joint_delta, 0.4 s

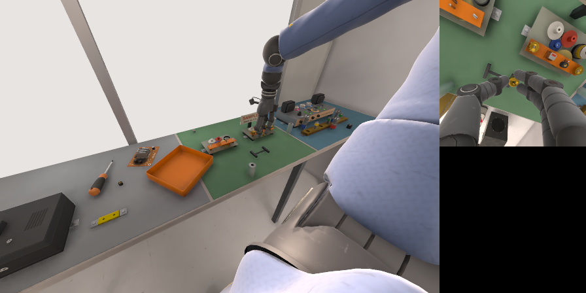R joints 4 136 -21 124 -53 29 -156, 467 -638 98, -1 -2 -100, 17 -99 2, 11, tips 0 -19 176, 15 11 178, -15 19 178. Torso joints 507. Base. Head -40 37. Camera 119 -63 487, 61 -51 -60, -65 -76 0

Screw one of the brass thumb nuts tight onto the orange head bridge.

R403489670524492494463497t500502499i500500499m500498500 B500500500 E500500
